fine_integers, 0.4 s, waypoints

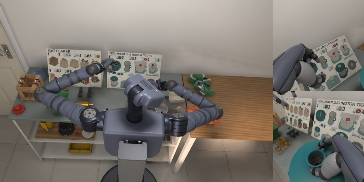R 447 -56 220, -28 64 -72, 92 38 -2, 48, tips 14 17 124, 23 80 125, 6 80 125, -10 42 56, -22 41 51. L 534 142 342, 25 -47 -85, -91 20 -37, 20, tips 15 -22 124, 15 -72 125, 6 -43 74, -10 -40 66, -21 -39 60. Base. Camera -547 14 1460, 63 -1 -78, 4 -100 5
44721,-5631,21981,-13664,-20238,-5274,4796,1423,1666,12421,2336,7972,12512,646,7953,12492,-1046,4200,5622,-2199,4111,5106,53419,14176,34215,17446,-23617,8395,2036,1482,-2227,12443,1521,-7183,12519,638,-4343,7400,-1015,-4001,6574,-2114,-3891,5953,0,0,0

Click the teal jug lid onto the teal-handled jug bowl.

44987,-5376,19875,-13521,-20353,-5312,3329,1916,5813,11009,2137,5683,12019,594,5847,11880,-1067,4220,5609,-2141,4070,5132,53344,14146,34283,17399,-23639,8375,2035,1485,-2233,12444,1514,-7155,12514,620,-4386,7352,-1021,-3992,6575,-2157,-3869,5957,1,0,4
